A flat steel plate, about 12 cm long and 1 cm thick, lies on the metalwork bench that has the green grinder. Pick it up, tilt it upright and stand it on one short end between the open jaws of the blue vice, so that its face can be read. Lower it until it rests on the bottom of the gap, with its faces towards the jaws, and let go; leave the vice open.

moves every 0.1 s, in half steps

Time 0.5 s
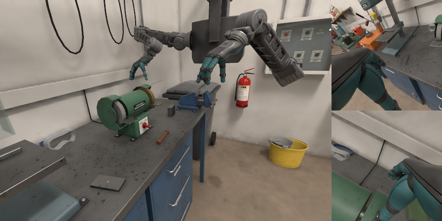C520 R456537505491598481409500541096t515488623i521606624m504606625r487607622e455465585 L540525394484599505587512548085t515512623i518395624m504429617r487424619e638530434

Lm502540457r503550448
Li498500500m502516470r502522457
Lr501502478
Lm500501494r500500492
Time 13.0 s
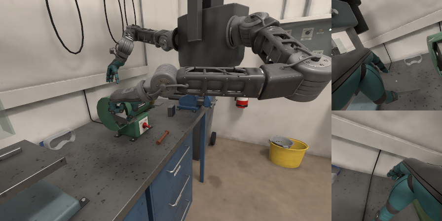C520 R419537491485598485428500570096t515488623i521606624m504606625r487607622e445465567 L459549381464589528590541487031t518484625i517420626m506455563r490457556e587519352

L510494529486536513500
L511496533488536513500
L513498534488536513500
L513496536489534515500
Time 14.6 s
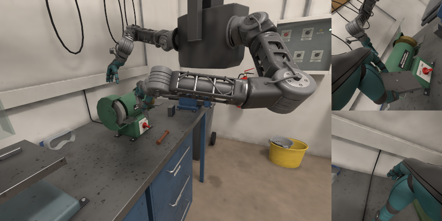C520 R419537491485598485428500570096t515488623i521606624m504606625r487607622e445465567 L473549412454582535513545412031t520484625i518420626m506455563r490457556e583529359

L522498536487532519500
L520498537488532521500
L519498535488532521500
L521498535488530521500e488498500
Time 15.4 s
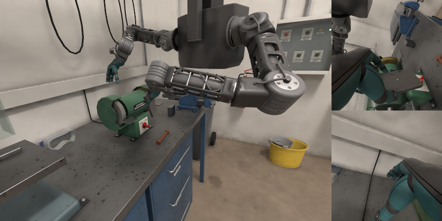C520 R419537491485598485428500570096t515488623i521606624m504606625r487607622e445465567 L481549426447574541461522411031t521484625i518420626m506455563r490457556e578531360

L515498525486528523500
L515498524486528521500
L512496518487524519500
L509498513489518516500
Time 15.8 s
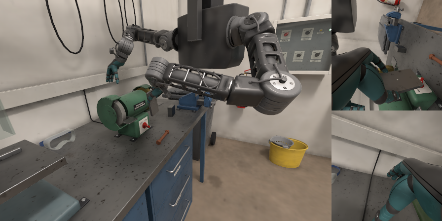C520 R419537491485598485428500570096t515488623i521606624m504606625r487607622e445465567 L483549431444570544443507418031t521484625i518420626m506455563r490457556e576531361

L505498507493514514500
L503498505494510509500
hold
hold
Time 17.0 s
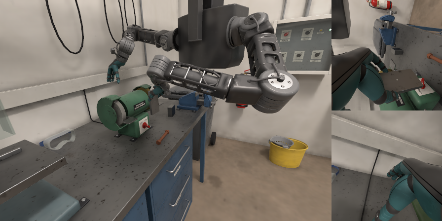C520 R420537493485598485428500569096t515488623i521606624m504606625r487607622e446465569 L485549435443569545439500421031t519483624i518419626m506455563r490457556e576530363

B473491506
B467488507
B461486508
B455485509
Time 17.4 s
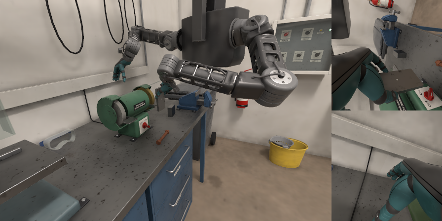C520 R427537504485598485427499568096t515488623i521606624m504606625r487607622e451465579 L494549447442569544441500420031t519483624i518419626m506455563r490457556e585530376

B449483510
B444482511
B440481512
B436480512
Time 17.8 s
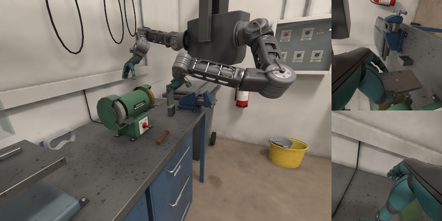C520 R439537521486598484424500565096t515488623i521606624m504606625r487607622e460465596 L507549466440569542443500418031t518483624i518419626m506455563r490457556e600530397

B433480513
B430480514
B428479514
B427480514
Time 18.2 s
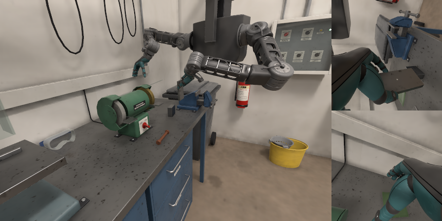C520 R453537543487598484422500562096t515488623i521606624m504606625r487607622e471465618 L524549490439569539447500416031t518483624i518419626m506455563r490457556e619530425

B426481514
B427482515
B428483514
B429484514
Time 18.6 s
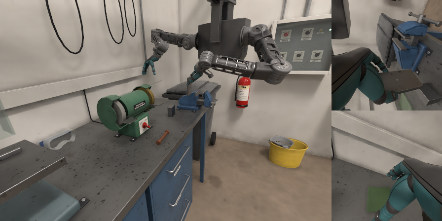C520 R468537565487598483419500559096t515488623i521606624m504606625r487607622e483465641 L541549515437569537450500413031t518483624i518419626m506455563r490457556e639530454

B431485513
B434486513
B438488512
L500496498 B442490511
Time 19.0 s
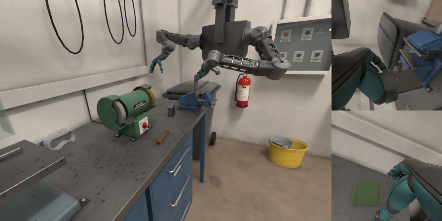C520 R482537584488598483417499556096t515488623i521606624m504606625r487607622e493465661 L556549537436569534453501412031t518483624i518419626m506455563r490457556e656530480

B447491510
B452491509
B458493508
B465495507
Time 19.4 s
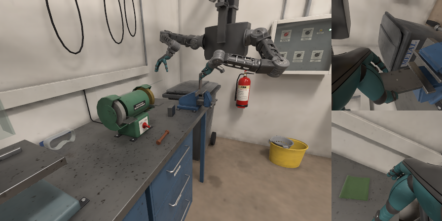C520 R492537598488598483416499554096t515488623i521606624m504606625r487607622e501465676 L567549553435569533456501410031t518483624i518419626m506455563r490457556e669530499

B472496506
B479497504
B486498503
B493499501
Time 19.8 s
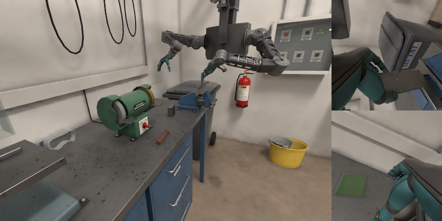C520 R496537603489598483415500553096t515488623i521606624m504606625r487607622e505465683 L572549559435569532457501410031t518483624i518419626m506455563r490457556e675530508

hold
hold
hold
hold
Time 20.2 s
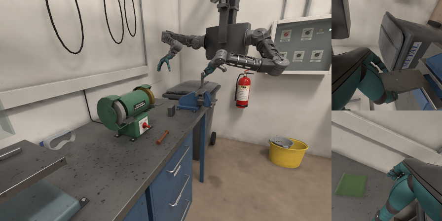C520 R496537603489598482415500553096t515488623i521606624m504606625r487607622e505465683 L572549559435569532457500410031t518483624i518419626m506455563r490457556e675530508

hold
L496504496500502500500
L490516492498504500500
L486536490496506500500
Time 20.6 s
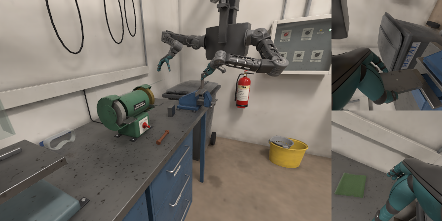C520 R496537603489598483415500553096t515488623i521606624m504606625r487607622e505465683 L570552558435569533455500411031t518483624i518419626m506455563r490457556e674531509

L486556490492508500500
L492566492492508498500
L496560496
L500554498498502500500
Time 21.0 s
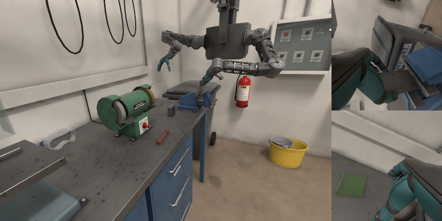C520 R496537603488598483415499553096t515488623i521606624m504606625r487607622e505465683 L569565557437571533451497413031t518483624i518419626m506455563r490457556e672534511

L502546498
L502534498
L500522498
L500512500
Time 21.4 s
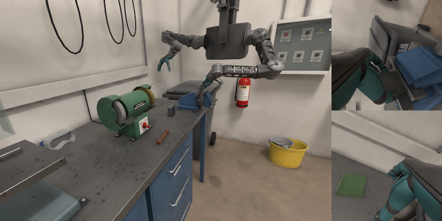C520 R496537603489598483415500553096t515488623i521606624m504606625r487607622e505465683 L569572557437571533451496413031t518483624i518419626m506455563r490457556e672536513

L500506500
L500502500
L500502500
hold
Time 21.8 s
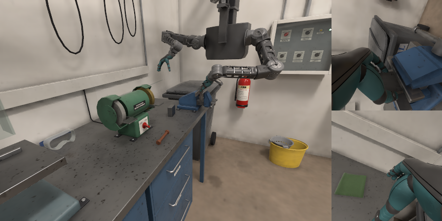C520 R496537603489598483415500553096t515488623i521606624m504606625r487607622e505465683 L569573557437571533451496413031t518483624i518419626m506455563r490457556e672537513

L500500498
L500500498
L500502498
L500502500
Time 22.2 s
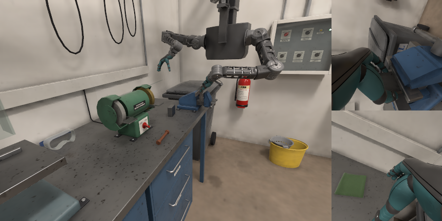C520 R496537603489598482415500553096t515488623i521606624m504606625r487607622e505465683 L569574557437571533451496413031t518483624i518419626m506455563r490457556e672537514

L502502500
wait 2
L500502500
hold
L500498500
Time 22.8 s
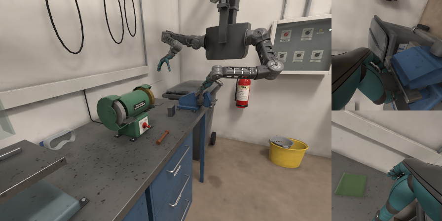C520 R496537603489598482415500553096t515488623i521606624m504606625r487607622e505465683 L569574557437571533451497413031t517483624i517419626m506455563r490457556e673537514

hold
hold
L500498500
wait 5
L500500500t502473493i501530493
Lt500495500i500505500
Lt500501500i500498500
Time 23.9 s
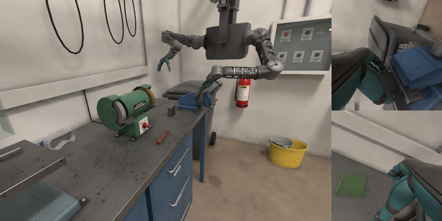C520 R496537603489598482415500553096t515488623i521606624m504606625r487607622e505465683 L569574557437571533451496413033t517485625i517419626m506455563r490457556e673537514

Lt500503500i501496500
Lt499509499i500492500m500500502r500501502
Lt498521498i499481499m500501505r500501505
Lt498515500i498487500m500502507r500501505
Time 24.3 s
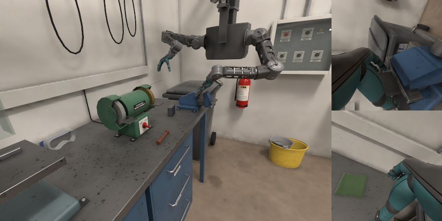C520 R496537603489598482415500553096t515488623i521606624m504606625r487607622e505465683 L569574557437571533451496413056t516500624i517403626m506456566r490458559e673537514

Lt499507500i498498499m500501507r500501505
L502494498t500499501m500500506r500501505
L508478496t500498500r500502504
L518458488t500498500r500501503
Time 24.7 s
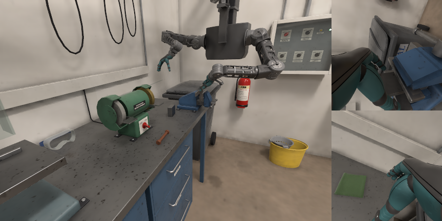C520 R495537603489598483415500553096t515488623i521606624m504606625r487607622e505465683 L570571556437571533451496413056t515502624i515406625m506456574r490460565e673536513

L532438480
L546428473
L556426469
L562430467
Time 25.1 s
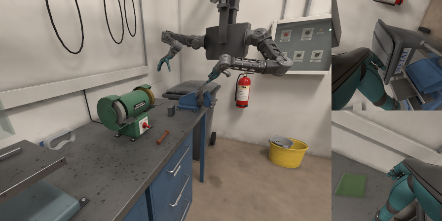C520 R496537603489598482415500553096t515488623i521606624m504606625r487607622e505465683 L580557550437571532451496413055t515501624i515405625m506456574r490460566e682531509

L564434465
L560442467e558462485
L550454473
L534470480
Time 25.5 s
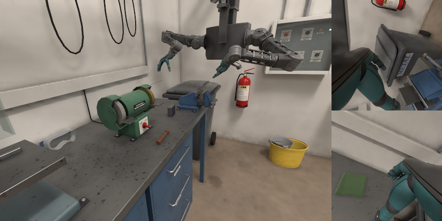C520 R496537603489598482415500553096t515488623i521606624m504606625r487607622e505465683 L592545544437571532451496413055t515501624i515405625m506456574r490460566e693524506

L516486492
hold
L498500500
hold
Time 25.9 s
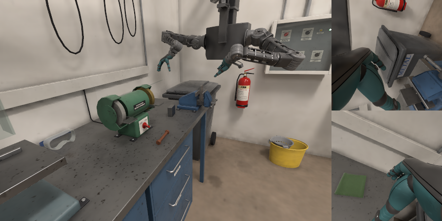C520 R496537603489598482415500553096t515488623i521606624m504606625r487607622e505465683 L593545543437571533451496413055t515501624i515405625m506456574r490460566e695523506

hold
hold
hold
hold
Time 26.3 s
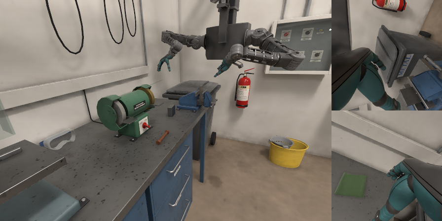C520 R496537603489598482415500553096t515488623i521606624m504606625r487607622e505465683 L593545543437571533451496413055t515501624i515405625m506456574r490460566e695523506

hold
hold
hold
hold
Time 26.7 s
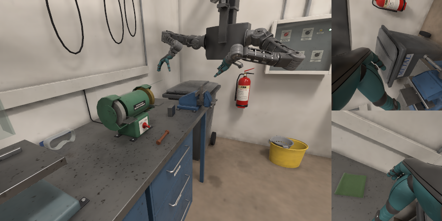C520 R496537603489598482415500553096t515488623i521606624m504606625r487607622e505465683 L593545543437571533451496413055t515501624i515405625m506456574r490460566e695523506

done
